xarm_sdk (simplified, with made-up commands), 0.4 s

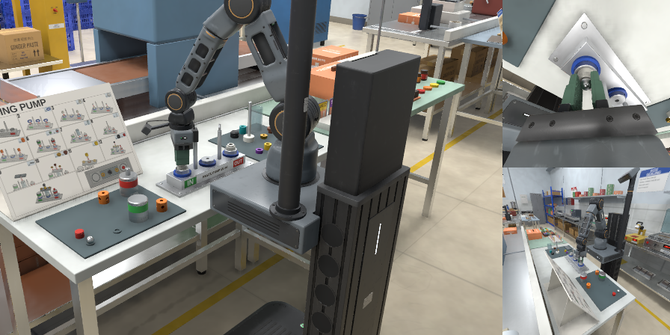R 378 117 83, 1 0 -100, 83 -55 1, 17. Base. Camera -704 1056 730, 59 -69 -43, -75 -66 4
arm.set_servo_cartesian([377.9, 117.1, 83.0, 179.7, -0.3, 56.5])
arm.set_gripper_position(158)
base.move(0.0, 0.0, 0.0)

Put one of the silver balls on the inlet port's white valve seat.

arm.set_servo_cartesian([377.9, 117.2, 81.9, 179.7, -0.2, 56.5])
arm.set_gripper_position(294)
